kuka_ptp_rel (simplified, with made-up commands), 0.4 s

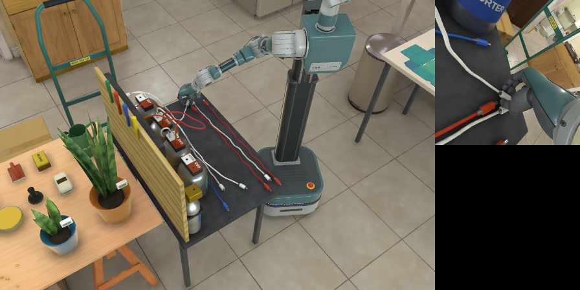R joints -53 4 64 90 18 -48 50, -144 -598 717, -9 3 -100, -24 -97 -1, 19, tips 15 30 124, 24 64 126, 6 64 125, -10 40 66, -21 39 59. Torso joints 736. Base. Camera 1500 -564 2334, -64 5 -77, 7 100 1

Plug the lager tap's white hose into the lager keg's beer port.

PTP_REL {A1 0.59, A2 0.08, A3 -0.29, A4 -1.30, A5 -0.35, A6 0.94, A7 -0.14}
GRIP(19.3)
